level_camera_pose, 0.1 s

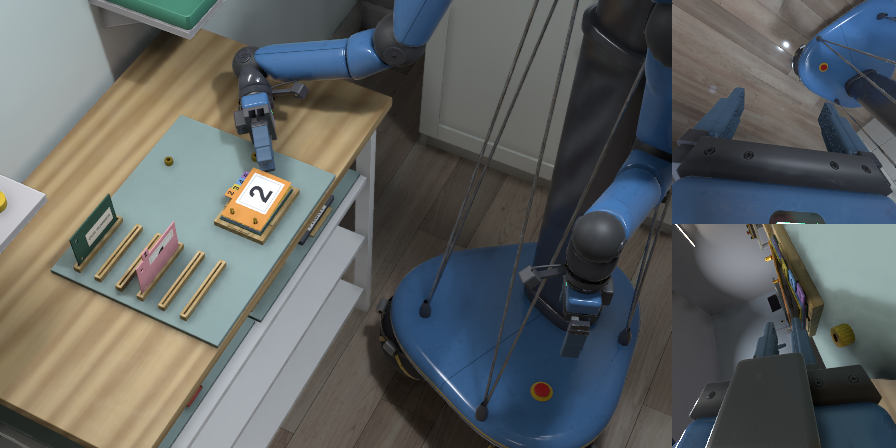R -136 1548 1388, 15 17 -97, 10 98 18, 21. L 368 1501 996, -3 100 -1, 11 1 99, 94. Base. Camera 1607, 0 78 62, 100 0 0
R466887597515517403510598518021 L592875499497600499511501599094 B500500500

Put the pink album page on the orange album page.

R466886599516518403506598519021
